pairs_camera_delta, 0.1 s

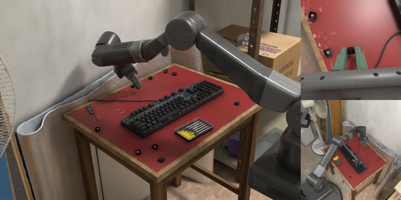R -55 -67 1477, 46 65 60, 43 43 -79, 17. Base. Camera 710, -5 -87 -49

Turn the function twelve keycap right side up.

position x=+7 y=+18 z=+6 rotation rx=+4.4 ry=-0.6 rz=-10.6 grip=-2 | base forward=+0 left=+0 turn_left=+0.0
